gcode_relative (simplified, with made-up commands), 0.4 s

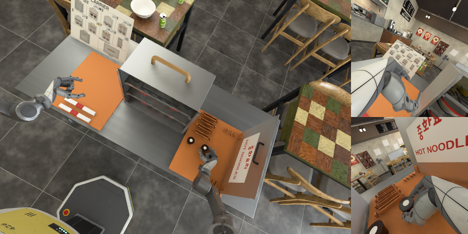R 701 -444 43, 64 54 -55, 64 -77 0, 21, tips 14 24 134, 16 76 135, 7 47 72, -11 44 64. L 605 259 277, 63 -63 -46, -71 -71 0, 40, tips 12 -12 134, 16 -90 136, 7 -47 80, -11 -43 71. Base. Camera 382 -204 1077, 37 1 -93, 44 -88 17

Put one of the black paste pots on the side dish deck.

T1 G91 G1 X-2.6 Y18.7 Z43.3 A0.0 B0.0 C0.0 S6.4
T1 M100 (middle) 0.0 1.1 -2.9
T1 M100 (ring) 0.0 1.0 -1.9
